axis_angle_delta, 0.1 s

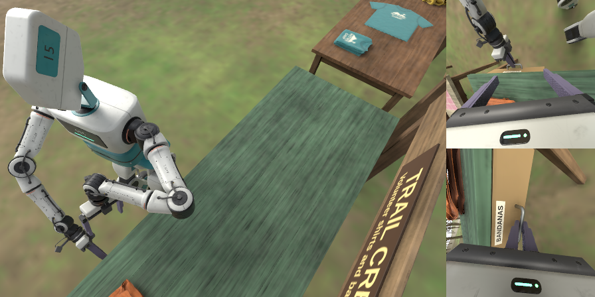R 511 162 704, 19 74 -65, -16 -63 -76, 10. L 373 176 962, 30 -9 -95, -92 25 -31, 126. Base. Camera 396 701 1965, -47 -19 -86, -41 91 2

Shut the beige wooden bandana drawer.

right position: 0.3 1.0 0.1; rotation: 0.69 -0.08 -0.72 0.7; gripper: 0.0
left position: 0.0 0.1 0.0; rotation: -0.42 0.90 -0.12 0.1
base: 0.0 0.0 0.0
